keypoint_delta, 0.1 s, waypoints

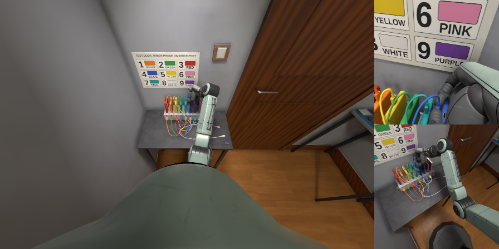R 8 621 657, -50 87 5, 10 0 99, 0, tips 23 42 129, 25 69 131, 8 54 75, -14 53 67. Base. Camera 1573, 0 82 58, 100 0 0

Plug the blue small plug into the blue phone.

R506499501500500501500500501t501508496i502491495m500500501r500499501 B500500500
